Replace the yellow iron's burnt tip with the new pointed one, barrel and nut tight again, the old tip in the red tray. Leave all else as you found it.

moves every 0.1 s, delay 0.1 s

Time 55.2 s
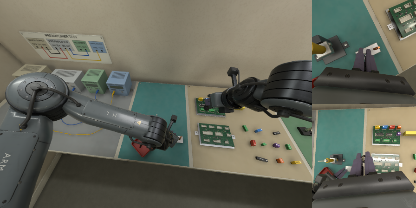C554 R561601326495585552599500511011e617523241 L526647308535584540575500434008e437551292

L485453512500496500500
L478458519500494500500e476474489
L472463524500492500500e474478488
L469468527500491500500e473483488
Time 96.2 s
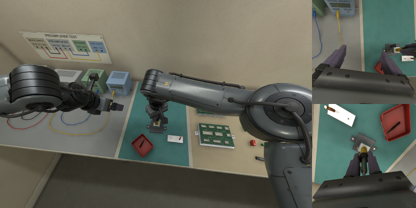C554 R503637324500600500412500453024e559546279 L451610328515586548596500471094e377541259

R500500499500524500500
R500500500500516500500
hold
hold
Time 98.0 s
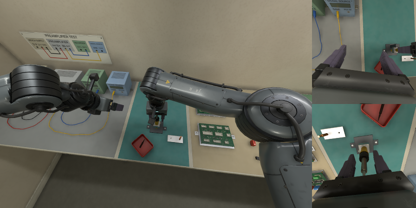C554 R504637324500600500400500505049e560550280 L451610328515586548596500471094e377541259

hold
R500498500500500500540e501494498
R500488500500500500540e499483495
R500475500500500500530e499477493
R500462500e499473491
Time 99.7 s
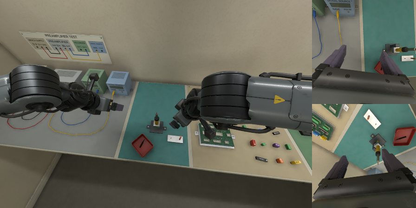C554 R529607311495593536430522432093e599521256 L451610328515586548596500471094e377541259

hold
hold
hold
hold
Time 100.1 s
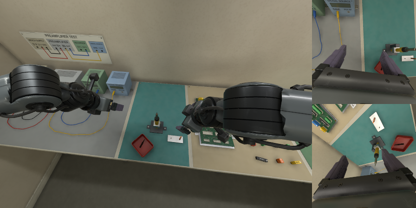C554 R534606309489590542444529422093e606522252 L451610328515586548596500471094e377541259

hold
hold
hold
hold
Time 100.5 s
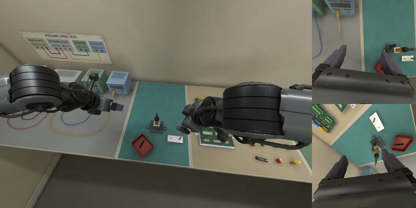C554 R534606309490590541444529422093e606522252 L451610328515586548596500471094e377541259

hold
hold
hold
hold
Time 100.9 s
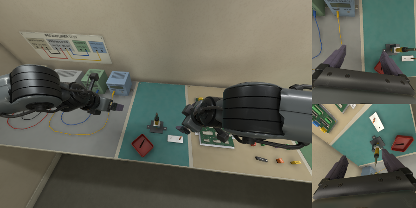C554 R534606309490591541444529423093e606522252 L451610328515586548596500471094e377541259

done
